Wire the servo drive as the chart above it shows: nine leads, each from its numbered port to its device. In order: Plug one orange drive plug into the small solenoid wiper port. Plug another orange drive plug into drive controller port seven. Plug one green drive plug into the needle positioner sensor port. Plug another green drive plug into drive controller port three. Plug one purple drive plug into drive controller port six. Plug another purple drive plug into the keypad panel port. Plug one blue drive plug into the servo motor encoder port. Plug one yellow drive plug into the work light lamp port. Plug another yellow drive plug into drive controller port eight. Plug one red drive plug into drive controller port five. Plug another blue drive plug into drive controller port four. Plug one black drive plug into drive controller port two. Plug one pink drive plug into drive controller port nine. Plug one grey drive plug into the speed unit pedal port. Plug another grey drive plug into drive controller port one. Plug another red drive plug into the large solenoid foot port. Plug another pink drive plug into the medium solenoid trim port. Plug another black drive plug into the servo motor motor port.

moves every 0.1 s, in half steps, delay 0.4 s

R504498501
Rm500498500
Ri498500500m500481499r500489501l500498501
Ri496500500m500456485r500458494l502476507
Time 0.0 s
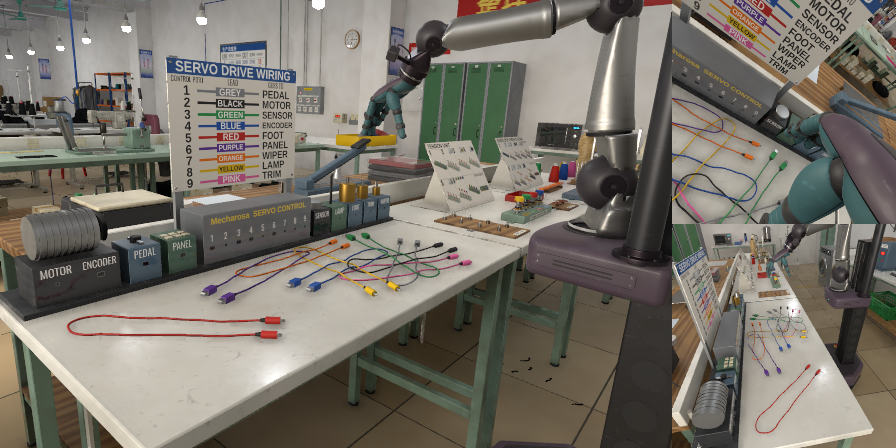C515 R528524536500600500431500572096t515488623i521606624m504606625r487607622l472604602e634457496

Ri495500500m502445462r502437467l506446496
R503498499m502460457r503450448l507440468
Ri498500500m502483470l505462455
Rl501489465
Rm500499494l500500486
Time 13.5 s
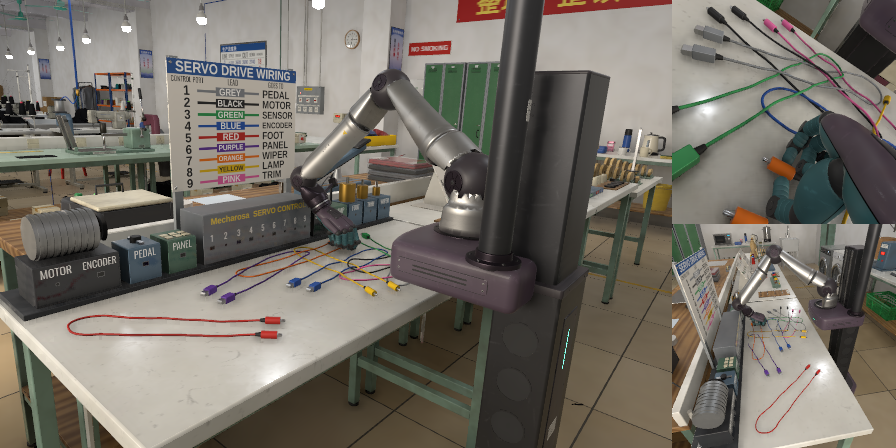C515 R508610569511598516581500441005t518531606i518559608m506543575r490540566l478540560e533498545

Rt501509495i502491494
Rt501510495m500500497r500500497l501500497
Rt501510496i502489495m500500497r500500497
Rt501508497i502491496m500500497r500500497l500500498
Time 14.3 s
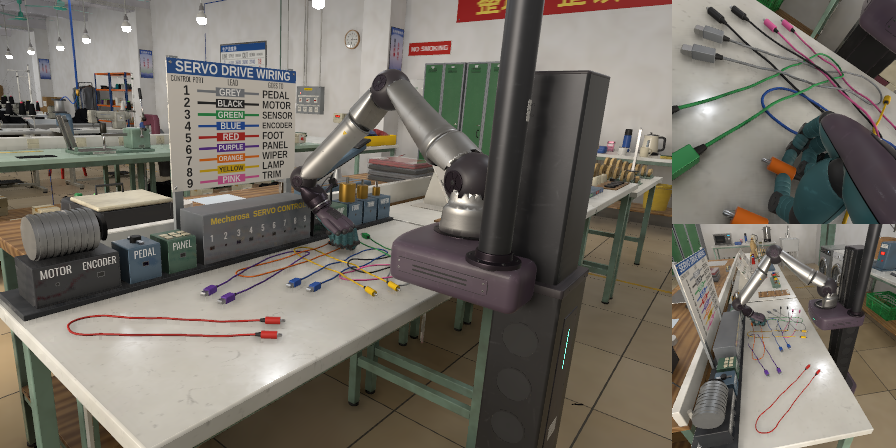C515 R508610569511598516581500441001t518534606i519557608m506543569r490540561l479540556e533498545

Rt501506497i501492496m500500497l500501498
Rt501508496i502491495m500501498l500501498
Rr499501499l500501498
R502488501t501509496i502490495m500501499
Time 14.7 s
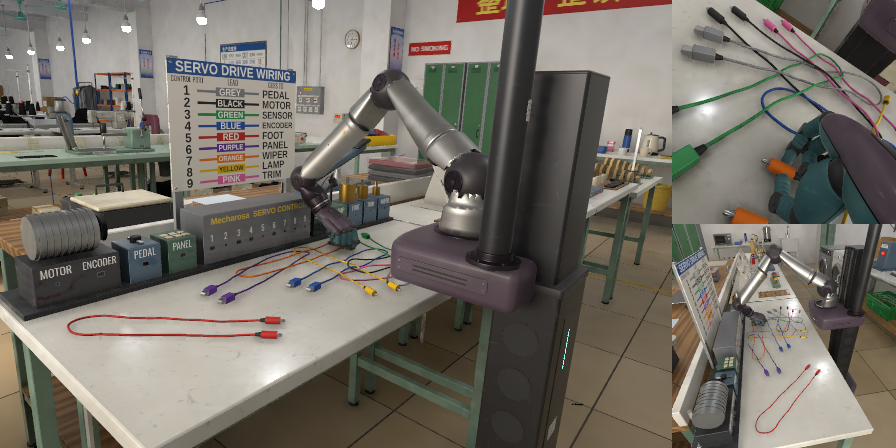C515 R508610569511598516581500441002t517534606i518557608m506544566r490540559l479540554e533498545

R504466501r499502499
R512436509499494502500t501507497i501491496
R522406520501486503500t501503498i501495497
R540396544503472508500
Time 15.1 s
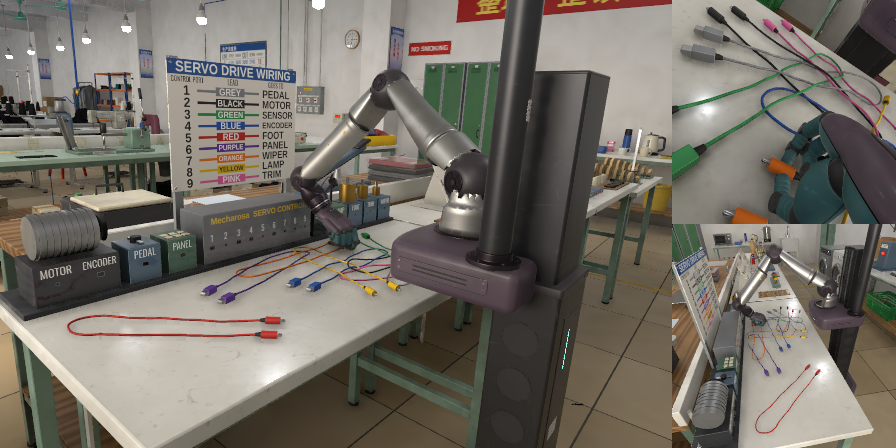C515 R508610569511598516581500441002t518534606i519557608m506545563r490541556l478542551e533498545

R565404569504458510500
R588428593505442515500i501494497
R602458612504432517500
R611480622503426519500t500504498
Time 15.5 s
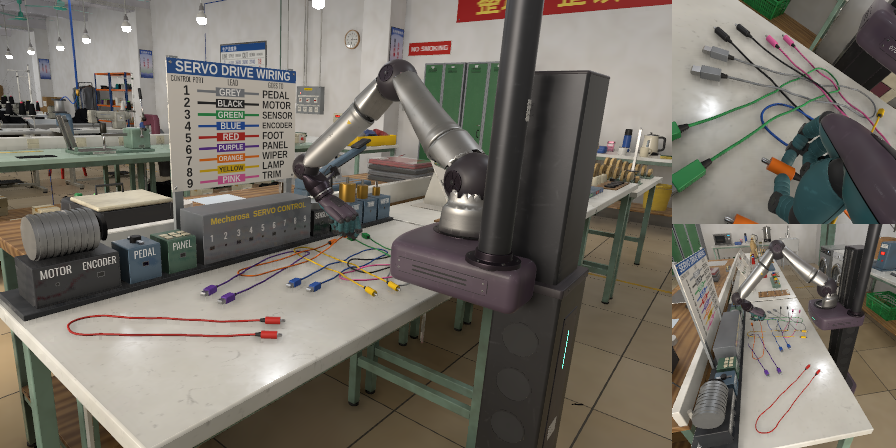C515 R511598572508598517585502447002t518534606i519558608m506545563r490543556l478542551e538490542

R614494625501422520500t500505498i501492496
R615498628500420522500t500506497i501491495
R617498629498420521500t500507497i502490495
R616498630496422520500t500509496i502490494
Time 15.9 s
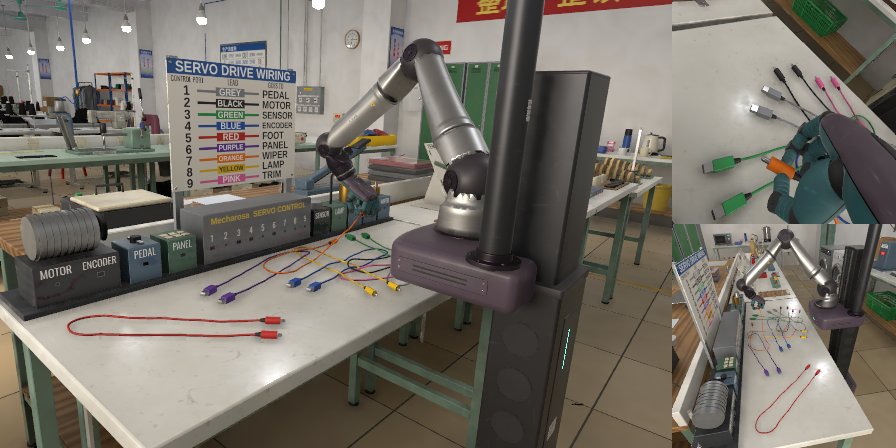C515 R523589587495598519596510475002t518534606i519558608m506545563r490543556l478542551e549481538

R615498632494422519500t501510495i503489493
R610506628493424519500i502489493
R602518621493430517500
R587532601494440515500
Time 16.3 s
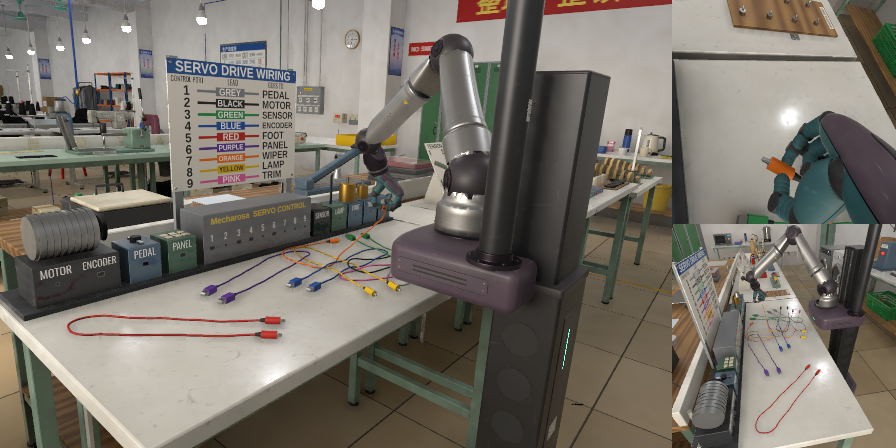C515 R541589608476596511596522518002t518534606i519557608m506545563r490543556l478542551e566478538

R569542579496454511500e571582543
R548538553496468509500
R525524529
R511510511t500506497i501493496
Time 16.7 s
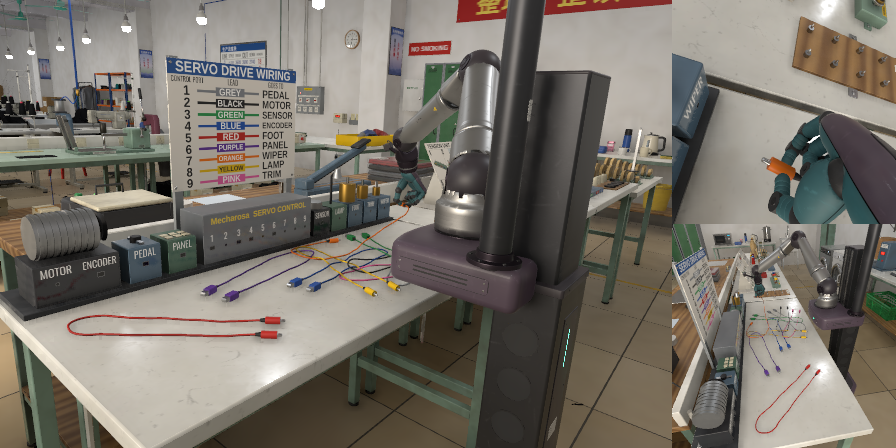C515 R559591630465593491575534557002t518534606i519557608m506545563r490543556l478542551e590489546

Rt500503499i501495498
hold
hold
Rt500504498i501494497
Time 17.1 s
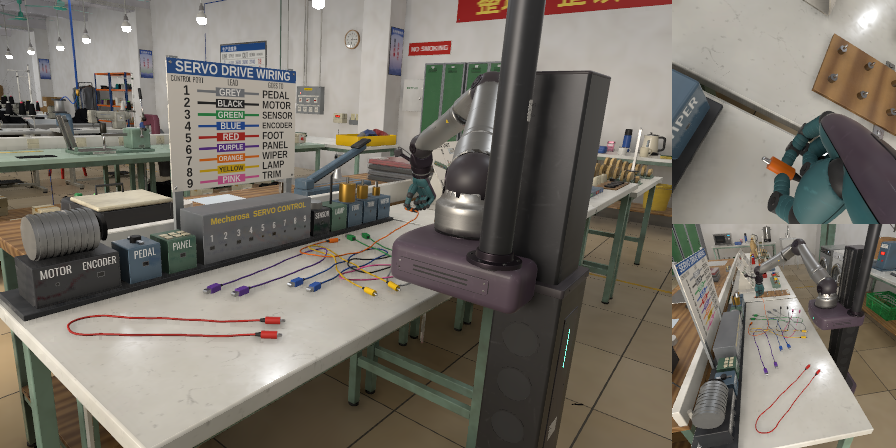C515 R565596636463592484565538566002t518534606i519557608m506545563r490543556l478542551e595497550

R496498500500498500500
R475504518500492500500
R452510539502486501500
R432514557502482501500
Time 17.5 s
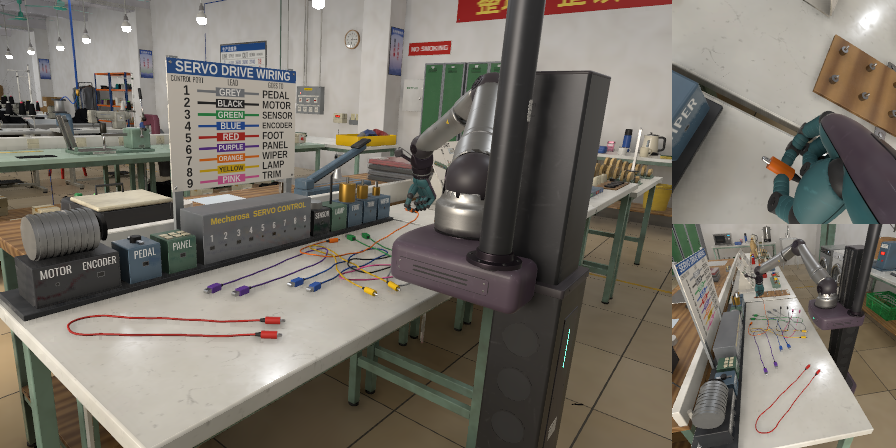C515 R565596637463592484565538566003t518533607i518557608m506545563r490543556l478542551e596498550

R428514562502482501500
R439510551502488501500
R455506536502492501500
R472500521
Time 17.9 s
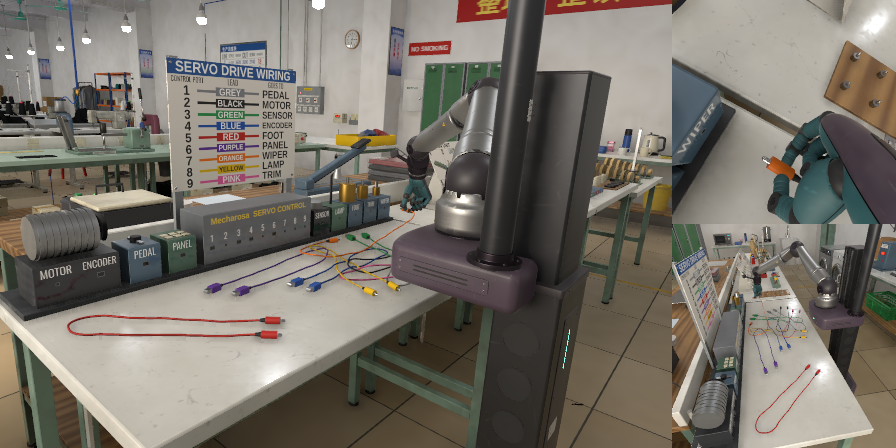C515 R559597642464592482561538570003t518533607i518557608m506545563r490543556l478542551e593503554

R484498513
R488498508
R491498507
Rt500505497
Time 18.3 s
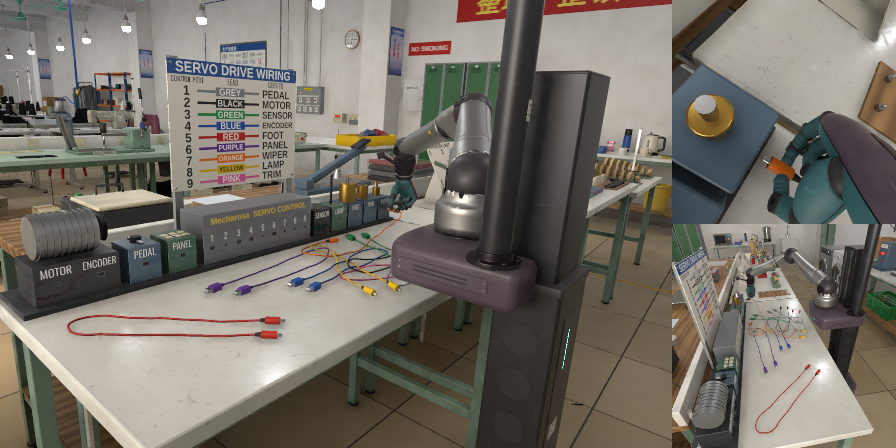C515 R551599649465591481557537573003t518533607i518557608m506545563r490543556l478542551e588510559

Rt501506497i502493496
R496496500t501507496i502492495
Rt502508496i502491495
Rt501509495i501490494
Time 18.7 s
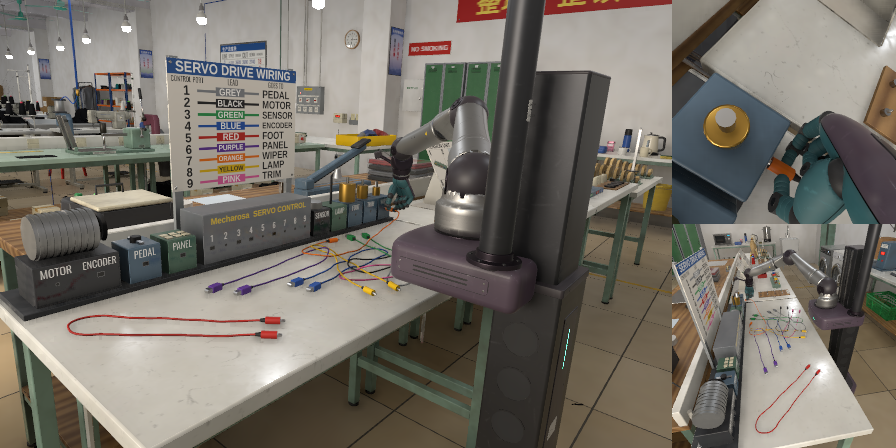C515 R550599650465592481556537574003t517533607i518557608m506545563r490543556l478542551e586512560

Rt501510495i501489493
Ri502489494
R496498499t502509496
hold
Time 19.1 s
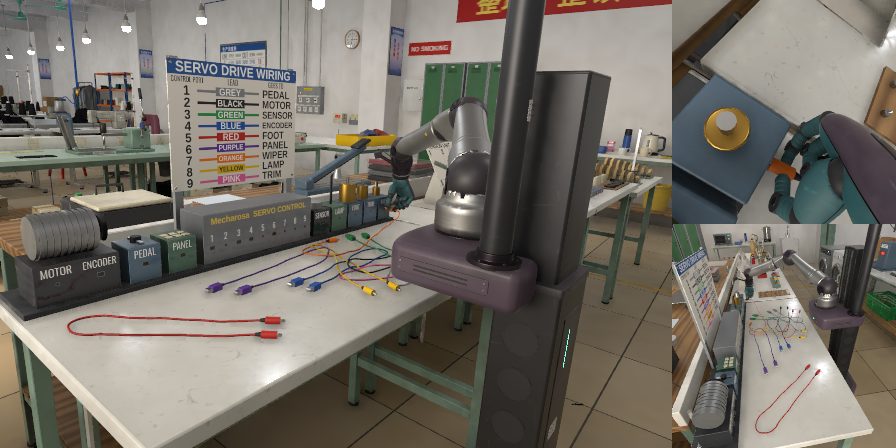C515 R550599651465592481556537574002t517534606i519557608m506545563r490543556l478542551e585512560

hold
hold
hold
hold
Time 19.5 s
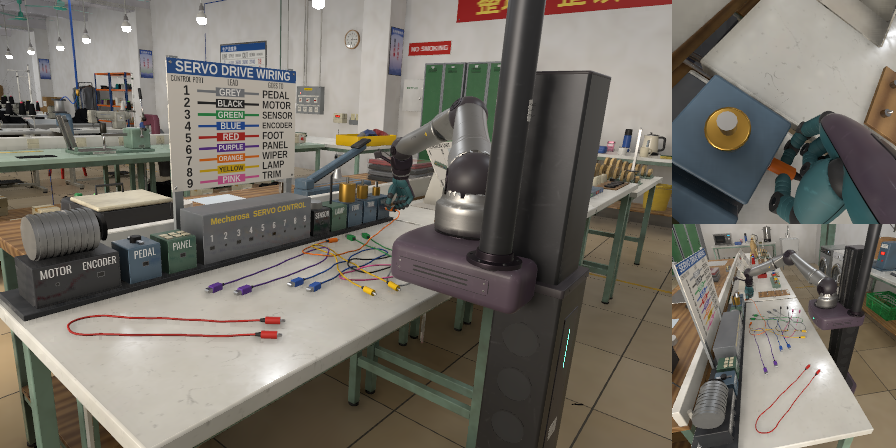C515 R550599651465592481557537574002t517534606i520557608m506545563r490543556l478542551e585512560

Rt503515492i502484490
Rt504520487i503480485
R494496498500502500500t504521487i504480485
R492496499498508499500t504522487i505479486
R487494499497514497500
R483494500497514497500
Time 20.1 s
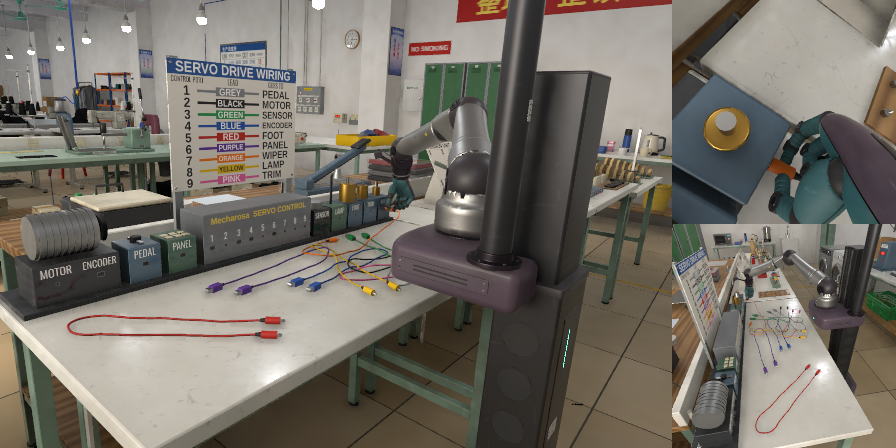C515 R549599651465592481557537574002t517534606i519557607m506545563r490543556l478542551e585512561

R480496501497512497500
R482496501497510497500
R480496503499508497500
R478496506
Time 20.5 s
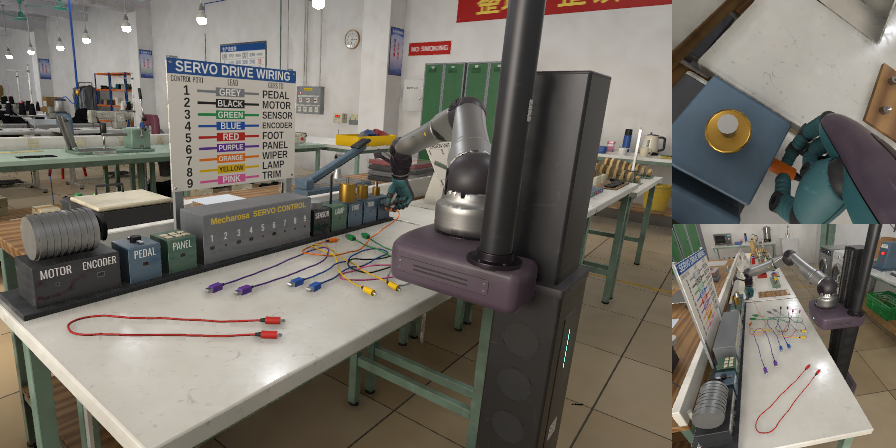C515 R549599651465592482561538570001t517535606i518556608m506545563r490543556l478542551e583512561

R478498506500502500500
hold
hold
R484496502
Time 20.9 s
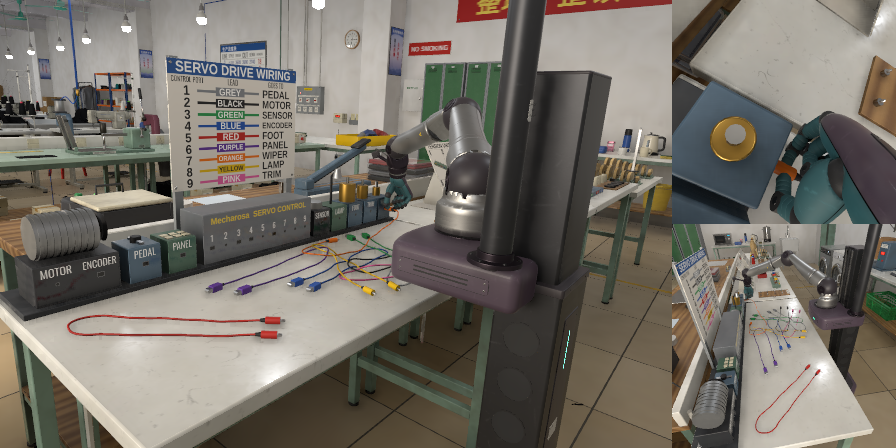C515 R548599651465592482565537566001t516535606i518557608m506545563r490543556l478542551e581513561

hold
hold
Ri505478484
R487496499
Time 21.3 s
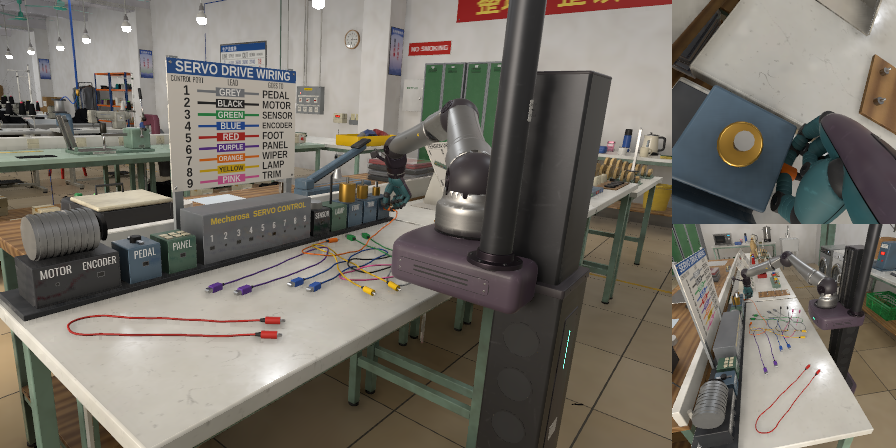C515 R547599652465592483566537565001t516535606i518557608m506545563r490543556l478542551e580514562

R493498497502494501500
R499498497502492501500
R504498495503490503500
R507498494
hold
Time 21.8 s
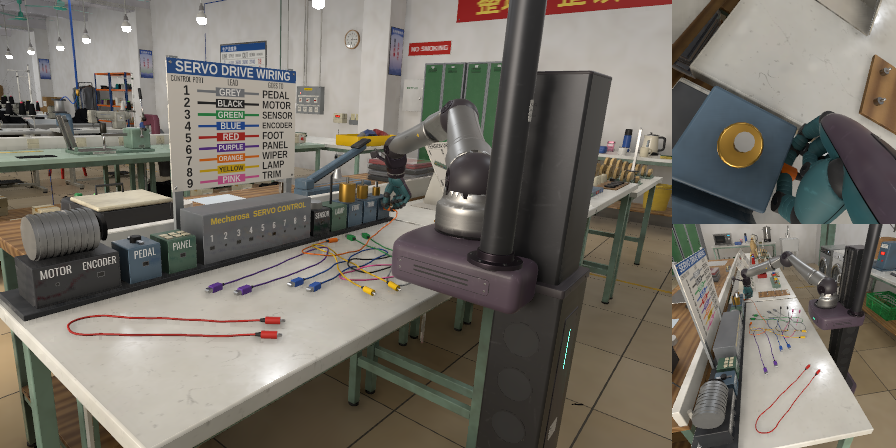C515 R547599652465592483566537565000t516535606i518557608m506545563r490543556l478542551e580514562

hold
R501498496500498500500
hold
hold
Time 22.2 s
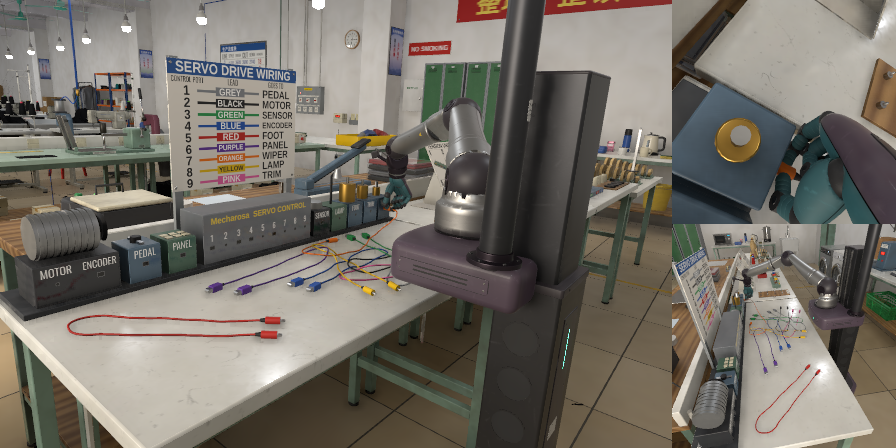C515 R548599651465592482563537568001t518535606i519557608m506545563r490543556l478542551e582513561

R501498498
Rt503516491i504483489
R501498498t501506498i501494497
Rt500499500i500501500
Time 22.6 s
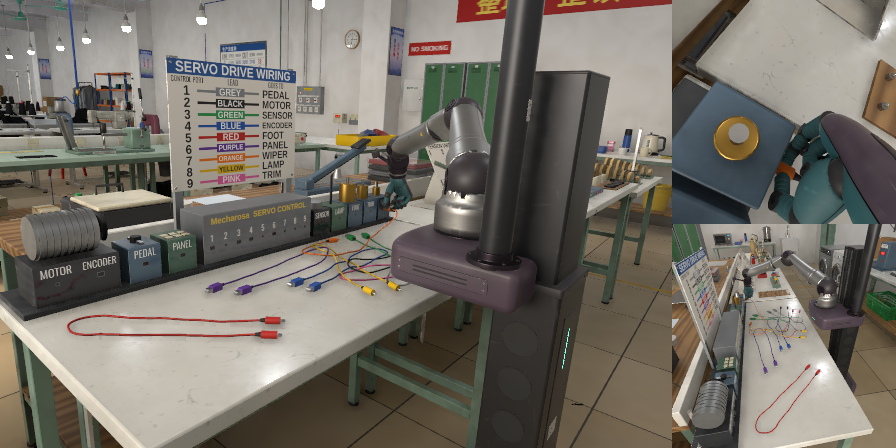C515 R548599651465592482562538569001t518535606i519556608m506545563r490543556l478542551e582513561

Rt500497500i500503500
R501500498t500495499i500504499
Rt499493501i499508499m500499505r500498504l500498504
Rt499494500m500498507r500499504l500499503
Rt499500500i499503500m500498508r500498507l501498505
R499494497m500500506l501500503
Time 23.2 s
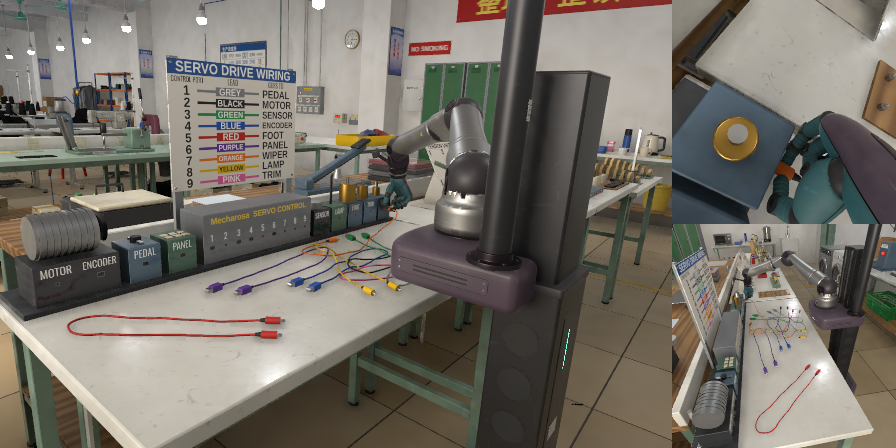C515 R548599651465592482562537569005t518532606i518559608m506545563r490543556l478542551e582513561

R502478494t500503500m500501504r500500504l500500503
R506462491503500499500r500500502l500500502e499468487
R516452483517500496500r500500502e510434470
R524454473532500491500m500500501l501500501
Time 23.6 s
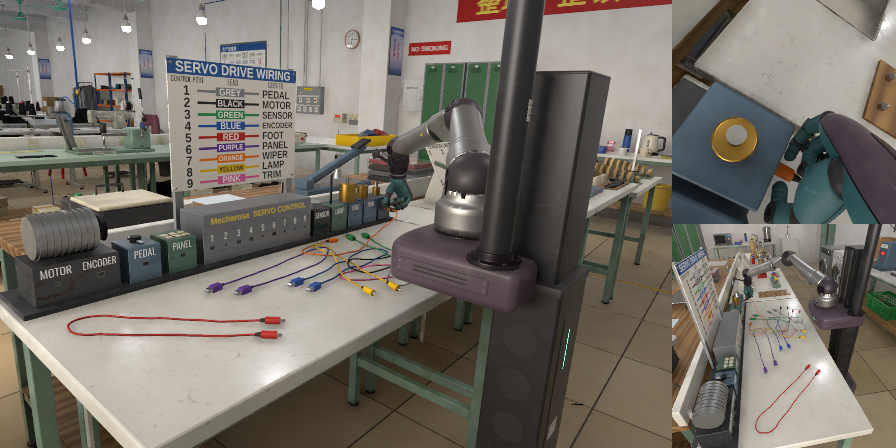C515 R548599651465592482562537569012t517527606i517565608m506543572r490540563l478540556e582513561

R530460462548500487500l501500501
R534466458555502486500
R530474458552502488500
R524480462542502493500l500499501
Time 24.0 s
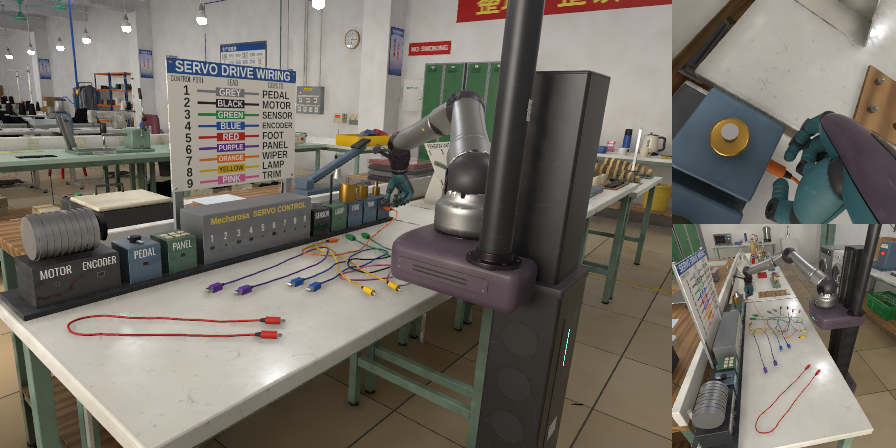C515 R549594650466593486563533571010t517529606i517565608m506544573r490540565l478540558e583509559

R517488474527502498500
hold
hold
R501498496
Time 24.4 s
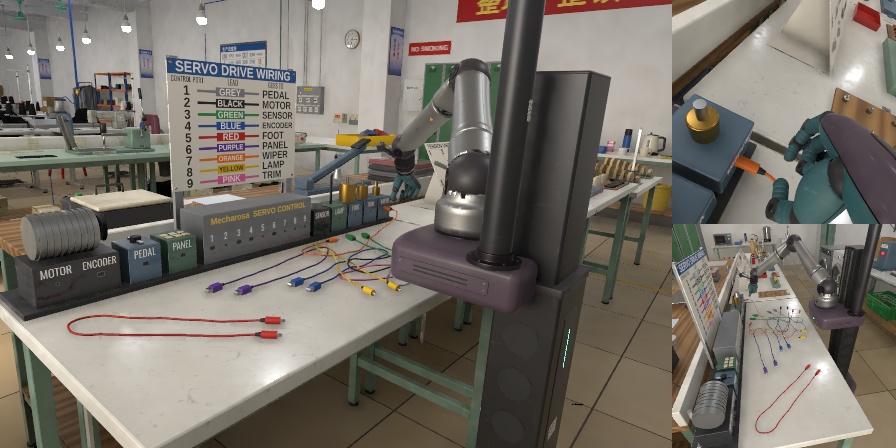C515 R555589645474595517565504576010t517529606i517565608m506543574r490540566l479539559e579487547

hold
hold
R482500475500494500500t500497500i500503500
R463502453500488500500
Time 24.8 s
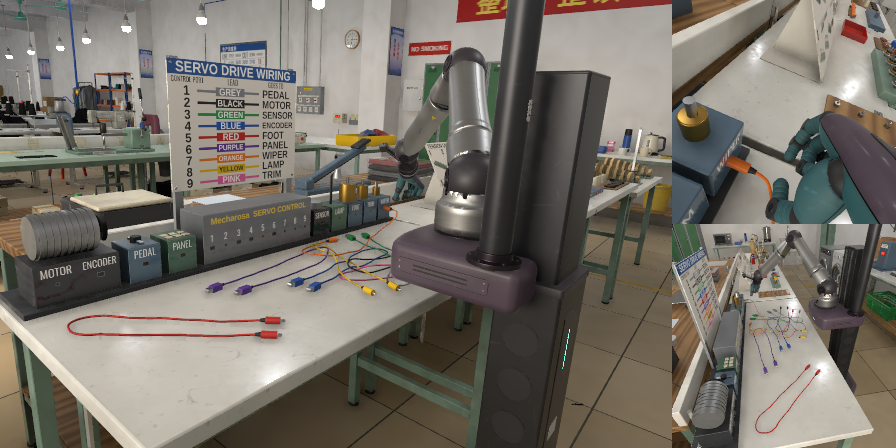C515 R557588644474594523565500576010t517529606i517565608m506543574r490540566l478539560e576484545

R439502426500480500500
R423502407502474501500
R412502392501470503500
R407500383501468503500
R406500380499468502500
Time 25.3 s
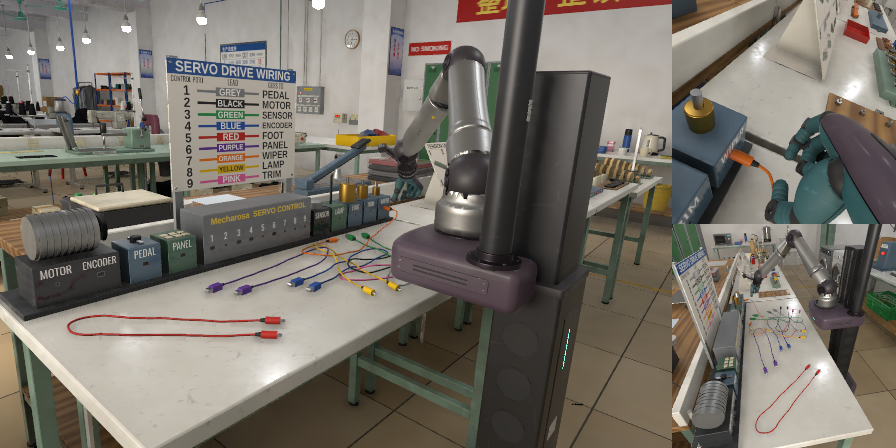C515 R553588640473594522562500578014t517527606i517568608m506543574r490540566l478539560e574482542

R403500382499468502500
R403500382499468502500e496474466
R405500382499468502500e502480473
R406504385501466503500
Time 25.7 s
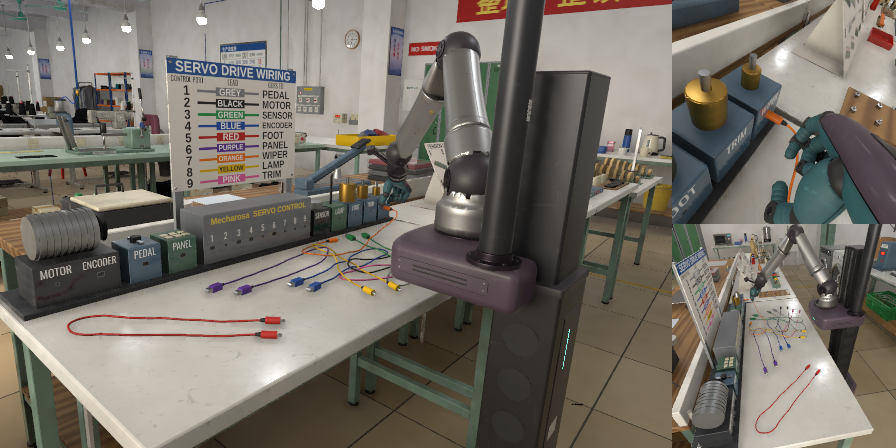C515 R541588625470593518551499586015t517526606i517568608m506543574r490540566l478539560e569476536

R409514388501468503500
R419534401499472502500
R431552414499476502500
R448562436499482502500
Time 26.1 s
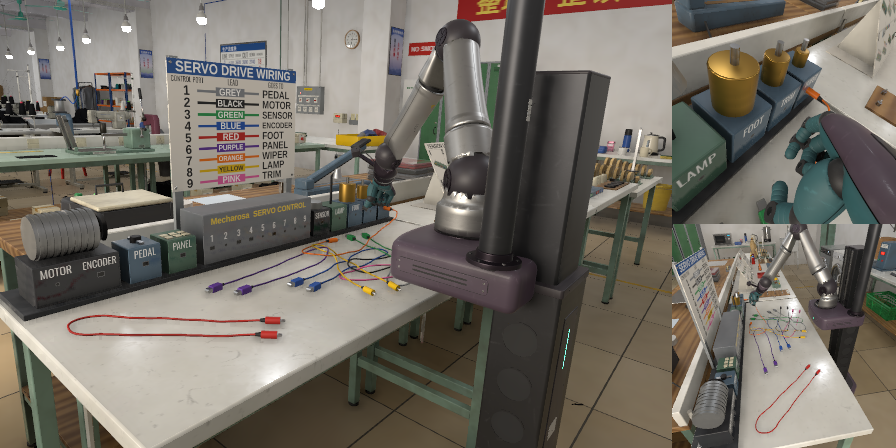C515 R524589605466593513534500594015t517526606i517568608m506543574r490540566l478539560e567471530

R463560453499486502500
R479542472
R489522485
hold
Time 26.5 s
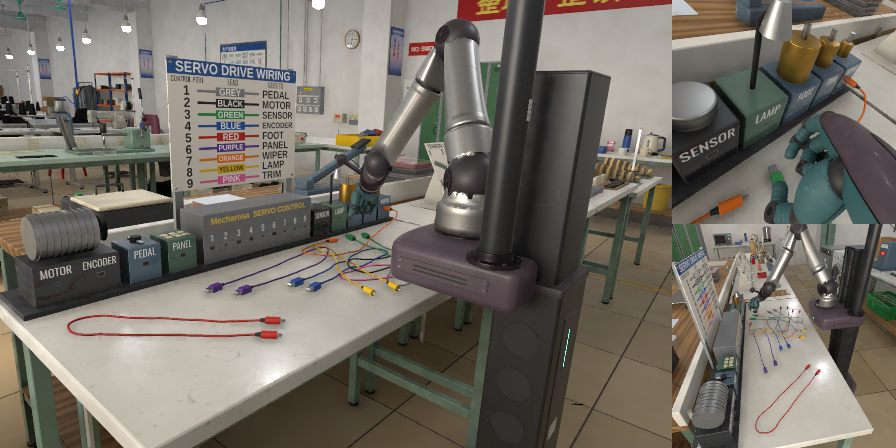C515 R509595587464593506517500599015t517526606i517568608m506543574r490540566l478539560e566474533

hold
hold
hold
R504500501500496500500
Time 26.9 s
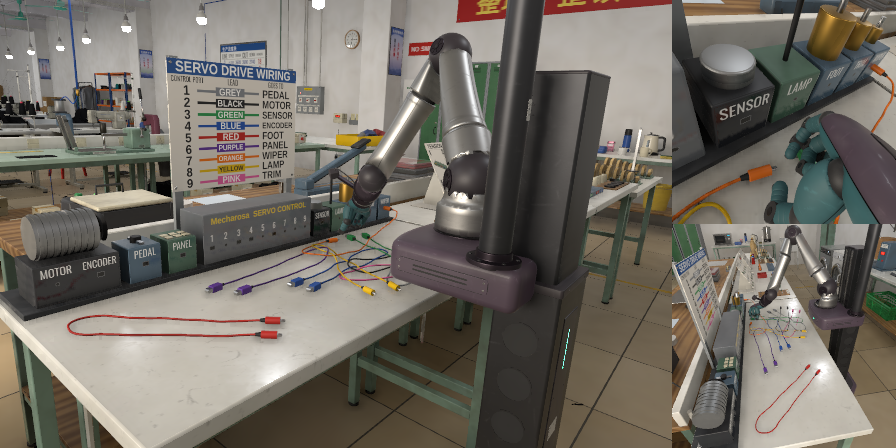C515 R505601582463593504512500599015t517526606i517568608m506543574r490540566l478539560e565478538

R507500505
R507500505500496500500
hold
hold
hold
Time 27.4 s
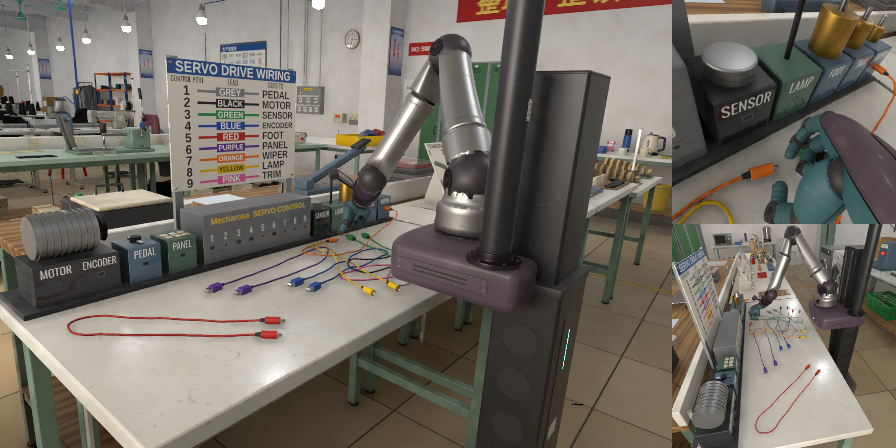C515 R505602582463593504511500599015t517526606i517568608m506543574r490540566l478539560e566478539

R483512500t500498500i500502500
R468524500
R461534501e480540539
R467536502502498501500e484542539
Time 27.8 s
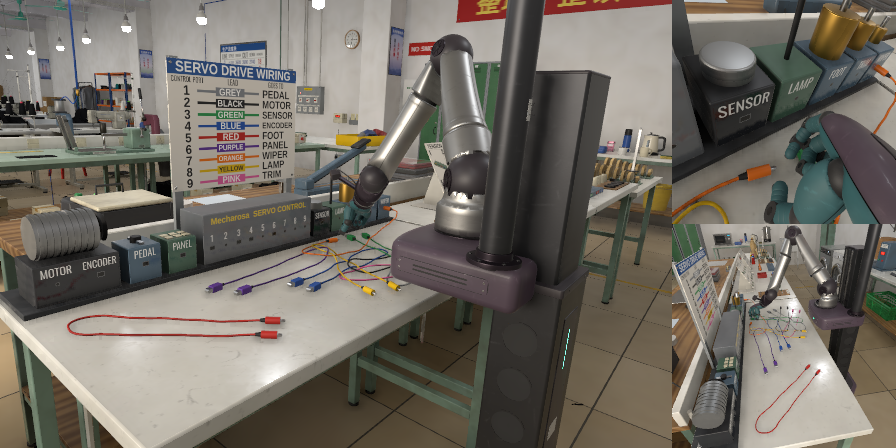C515 R506602583463593503510500600015t517526606i517568608m506543574r490540566l478539560e566478539

R480534501
R490530498
R496520499
hold
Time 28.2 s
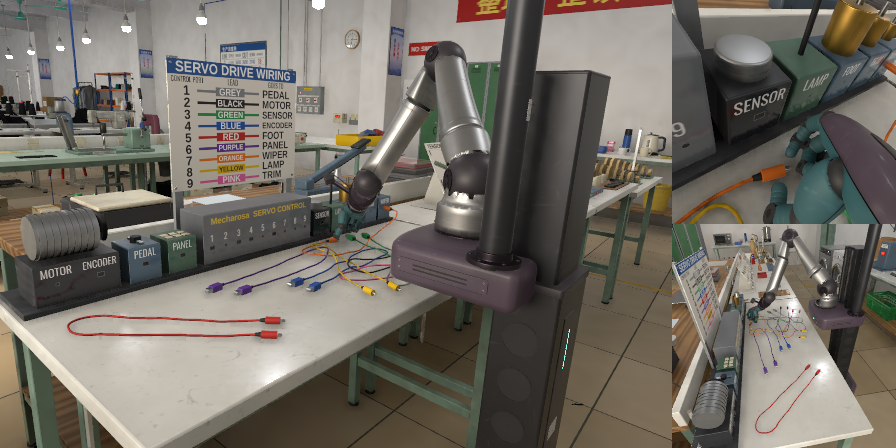C515 R500606583463593503510500600017t517524606i517570608m506543574r490540566l478539560e563484544

hold
Rt500505500i500495500
hold
Ri500495500
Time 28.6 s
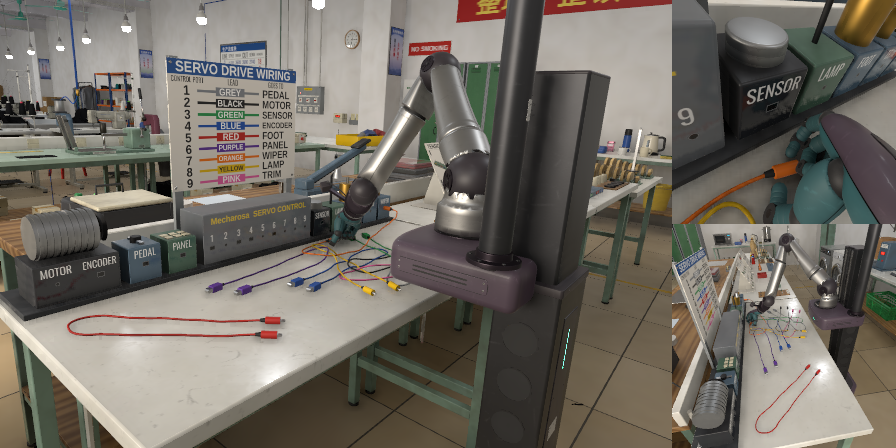C515 R499610583463593504509500600017t517524606i517570608m506543574r490540566l478539560e562487547

Ri501495500
Ri501495500
Rt499499500i500499499
Rt499503498i500496497m500500498r500500498l500501498
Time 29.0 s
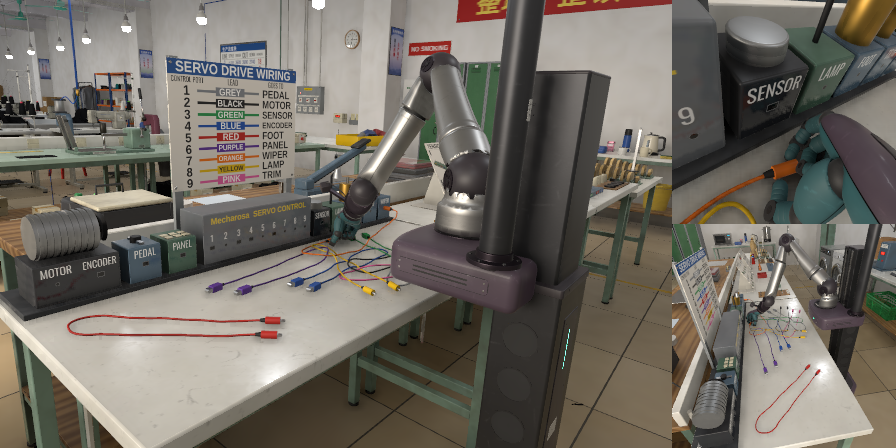C515 R499610583463593504509500600011t518528606i517566608m506543574r490540566l478539560e562488547

Rt500508497i501493496m500500497r500500497l501500497
Rt500508497i501492496m500500497l501501497
Rt501507498i501493498m500500497r500500497l501501497
Rt500503500i500497501m500500497r500500497
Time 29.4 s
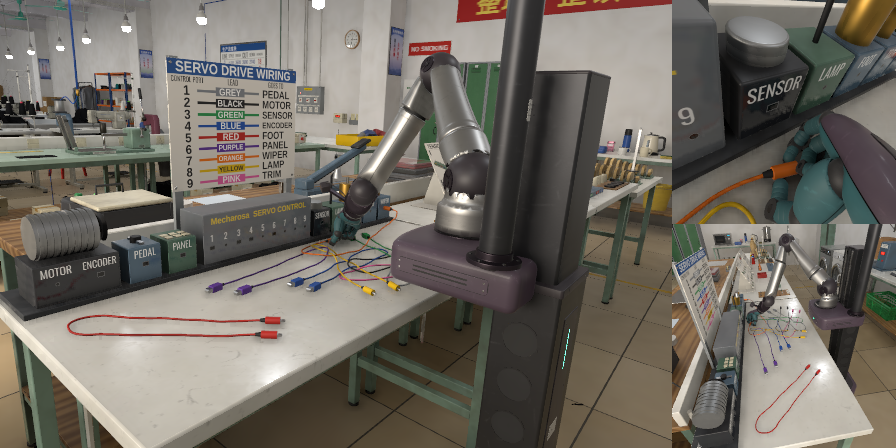C515 R499610583463593504509500600010t518528606i518563607m506543574r490540566l478539560e562488547

Rt500502500i500498501m500500497l500500498
Rm500500497r500501497l500500498
Ri501497499m500500497l500500498
Rt500501499m500500497r500501497l500501498
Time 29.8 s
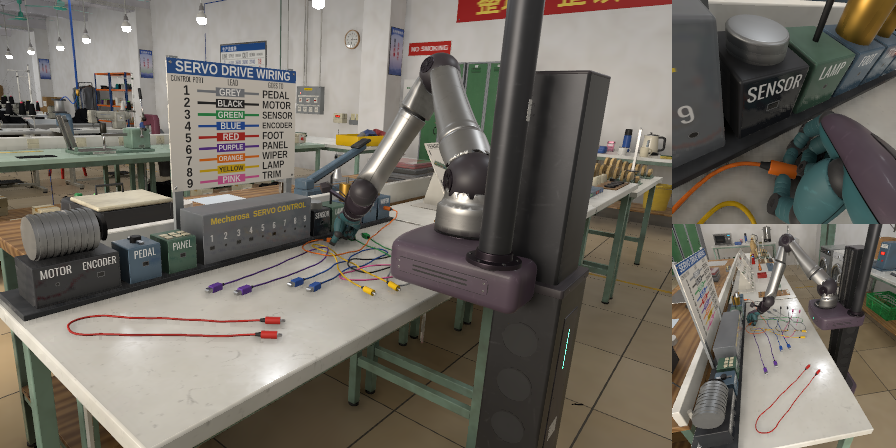C515 R499611583463593504509500600003t518533605i519558606m506543569r490540561l479540555e562488547

Rm500500497l500501498
Rm500501498r500501498
R500488500l500501499
R501468498
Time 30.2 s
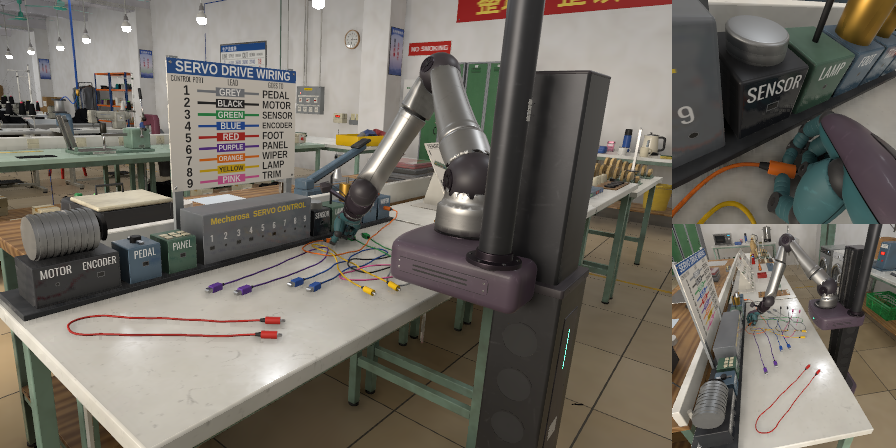C515 R499610583463593504509500600002t518534606i519559607m506543565r490541558l478540553e562488547

R503440497499492497500t500503499i501494498m500501499r500501499
R510412491499482493500
R516398487500466485500
R522400478502448479500
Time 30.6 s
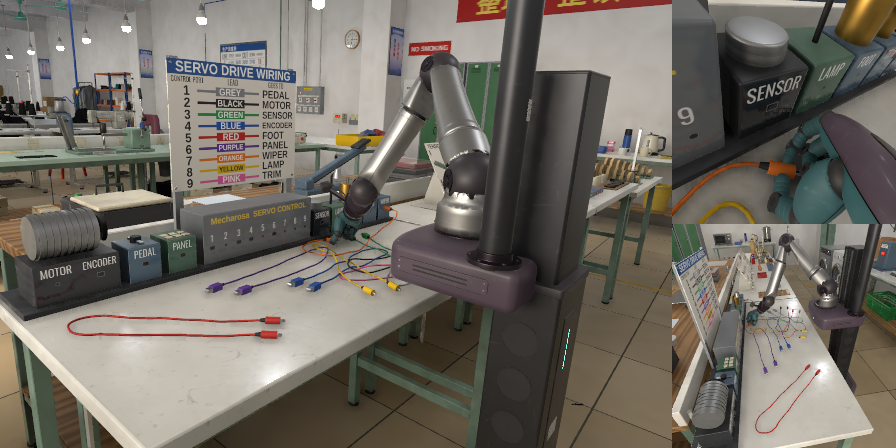C515 R499609583463593504509500600003t518534606i519559607m506544563r490542556l478542551e562486546

R526420474504436474500
R529452471507428473500t500505498i500495498
R532482470509428471500t500504498
R532506468511430472500
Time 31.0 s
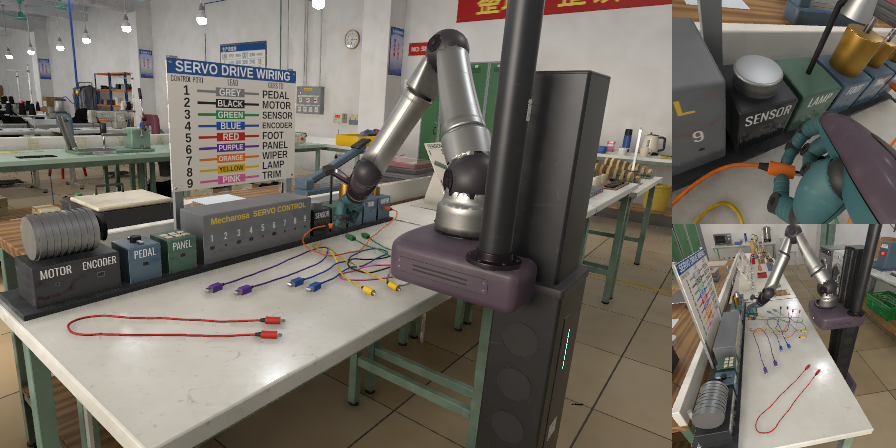C515 R501594581469595498493500600003t518533606i519558607m506545562r490543556l478542551e563472531

R530530469512436475500
R526554474512444481500
R521570480510456487500
R517574485508466490500e548560579
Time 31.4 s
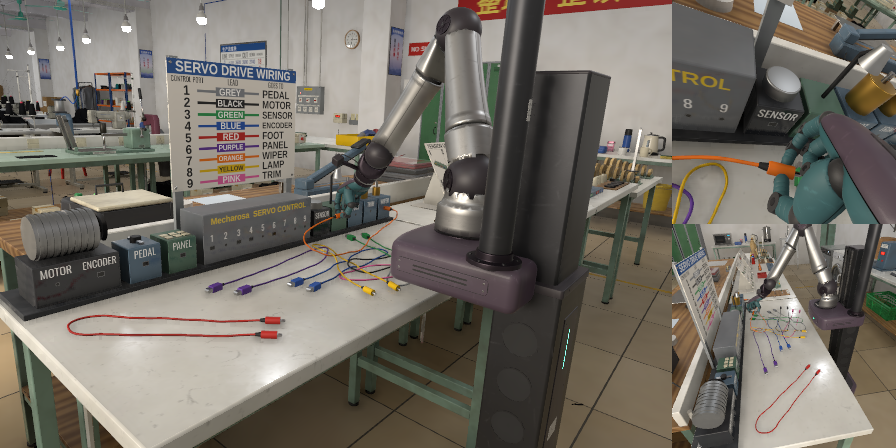C515 R507589576487599494454499589003t518533606i519558607m506545562r490543556l478542551e566467522

R512566487507476494500
R506554491
R502544494503494499500
R501538496
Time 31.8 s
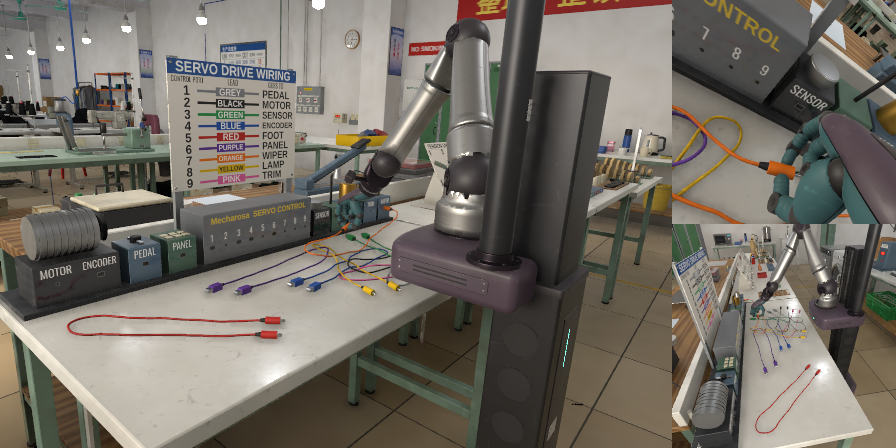C515 R511598573497600497433500574003t518533606i519558607m506545562r490543556l478542551e572471529

R501530498
R501518498
hold
hold
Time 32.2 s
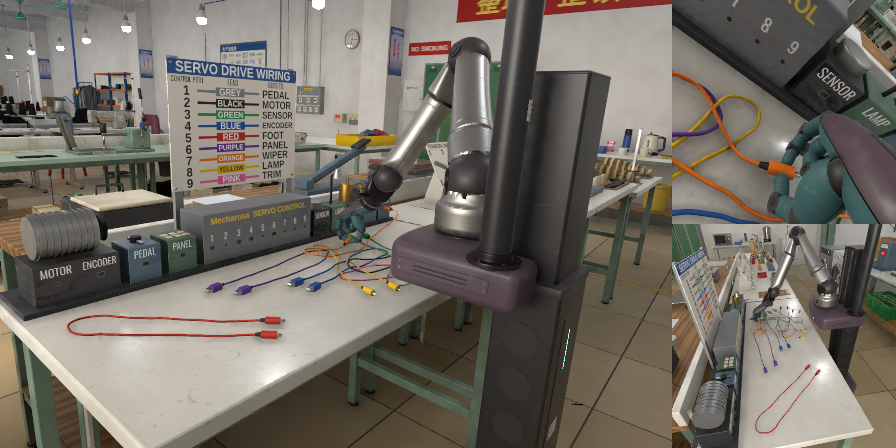C515 R511608572500600500427500568003t518533606i519558607m506545562r490543556l478542551e577481541

Ri501495497
Rt500505498i501494497
Rt500504498i501495497
Rt500501499i500498499
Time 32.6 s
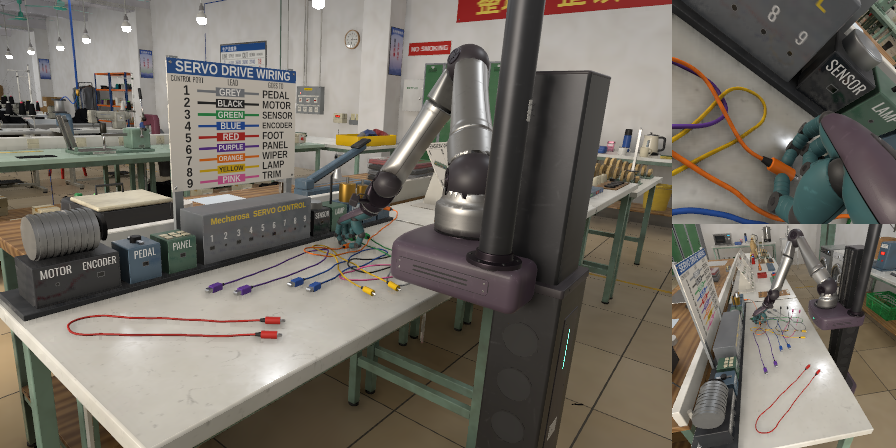C515 R511610572500600500427500568003t518534606i519557607m506545562r490543556l478542551e577483543

Rt500499500i500501500
Rt500496501i500503500
Rt500494501i500505500
Rt500491501i499510500m500499505r500500503l501498502
Rt499495500i499508500m500498507r500499504l500499503
Ri499504500m500499508r500498507l501498505
